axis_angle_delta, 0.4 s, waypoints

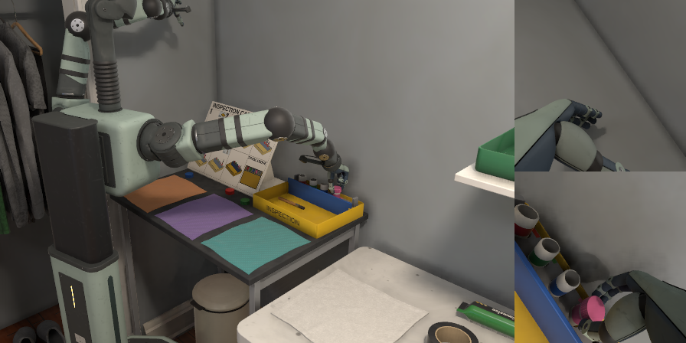R 552 -512 79, 3 -3 -100, 99 -16 3, 30, tips 13 18 104, 20 61 105, 6 61 104, -8 36 47. L 546 137 630, 79 18 -58, -44 -49 -75, 80, tips 12 7 104, 18 -85 106, 3 -86 105, -11 -86 102. Base. Camera -872 -1075 757, 79 49 -38, 53 -85 0

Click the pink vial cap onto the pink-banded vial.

right position: 0.0 0.0 0.0; gripper: 4.1; thumb: 0.0 -0.6 0.0; index: 0.0 0.5 0.0; middle: 0.0 0.7 0.0; ring: 0.0 -0.1 0.4
left position: 0.0 0.0 0.0; gripper: 8.0; thumb: 0.0 0.0 0.0; index: 0.0 0.0 -0.1; middle: 0.0 0.0 0.0; ring: 0.0 0.0 0.0
base: 0.0 0.0 0.0
